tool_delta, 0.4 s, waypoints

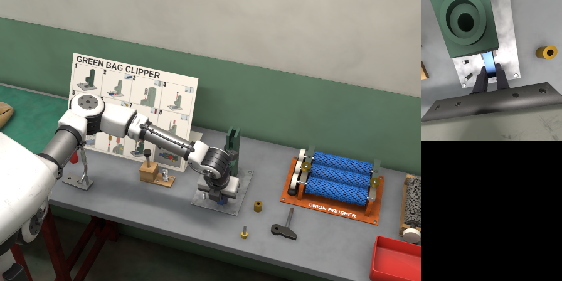R 38 1267 1094, 9 96 28, 95 0 -31, 18. Base. Camera 1291, 0 69 73, 100 -1 0

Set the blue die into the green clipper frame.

R507500502500501500483 B500500500
